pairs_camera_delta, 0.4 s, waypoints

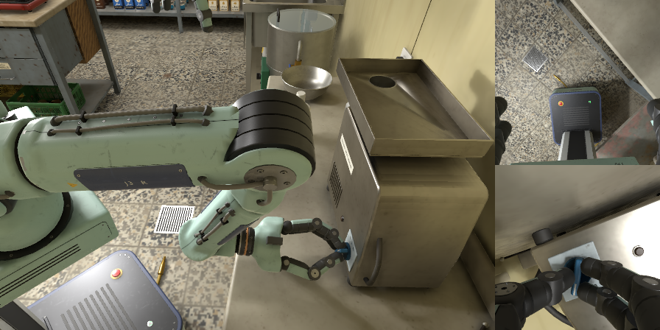R 185 182 681, 99 12 7, 8 -92 37, 3, tips 0 -14 176, 15 12 178, -15 10 176. L -150 -350 728, -1 73 68, 68 50 -53, 152, tips 0 92 177, 15 -91 178, -15 -91 178. Camera 669, 1 -73 -68

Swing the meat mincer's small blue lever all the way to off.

R: position x=+1 y=-3 z=+0 rotation rx=-32.4 ry=-5.6 rz=-1.3 grip=-3 thumb thumb_x=+0 thumb_y=+22 thumb_z=-10 index index_x=+0 index_y=-16 index_z=-7 middle middle_x=+0 middle_y=-14 middle_z=-6 | L: position x=-1 y=+0 z=+0 rotation rx=+0.0 ry=+0.0 rz=+0.0
